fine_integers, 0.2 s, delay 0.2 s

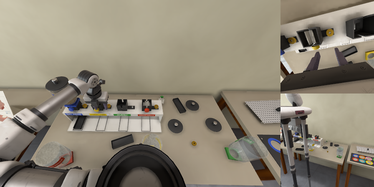R 599 235 207, 1 4 -100, 2 -100 -4, 48. Base. Head 1 49. Camera 248 1 734, 66 1 -75, 1 -100 0
59885,23528,20730,-31038,-312,-215,4845,0,0,0,92,8483

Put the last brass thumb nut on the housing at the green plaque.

57262,13503,19299,-31113,-1014,-86,4845,-11,3,0,100,8480
